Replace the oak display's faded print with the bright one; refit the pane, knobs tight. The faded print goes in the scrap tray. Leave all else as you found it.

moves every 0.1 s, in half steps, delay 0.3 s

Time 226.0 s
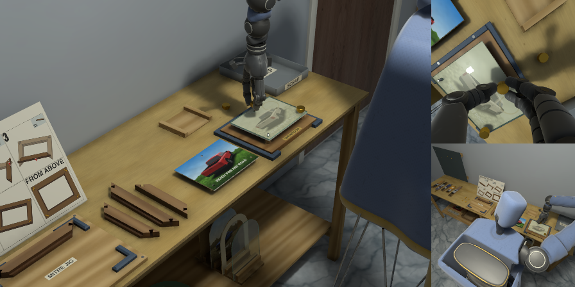C535 R535800737500600500474500597013t500478676i515513677m485514678e617653775

R497466505500552500500
R495464515500578500500
R492474526500594500500e520510511
R488486533500602500500
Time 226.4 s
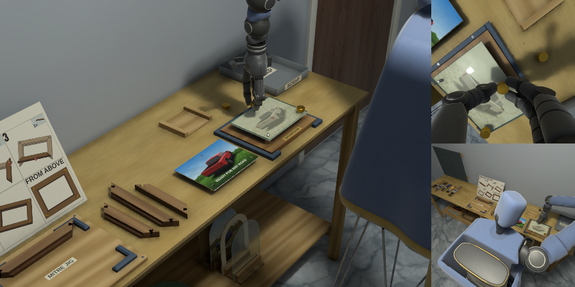C535 R535799737501600500480500598013t500478676i515513677m485514678e618653775

R484494537502602500500
R485498539502604500500
R485496541500604500500e510528512
R487496539500604500500e512524512
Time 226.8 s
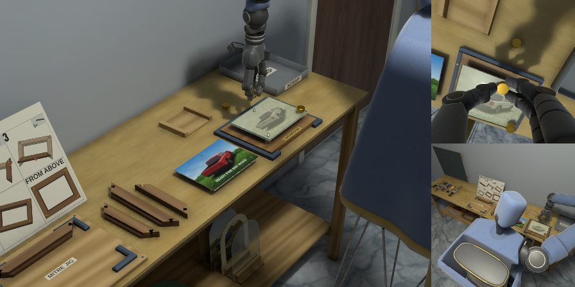C535 R533794742500600499543501590013t500478676i515513677m485514678e622655777

R487496539502602502500e508528511
R487496539502602502500e508530511
R487498539500604500500e506532511
R485498539500604500500i500490496m500488495e504532509
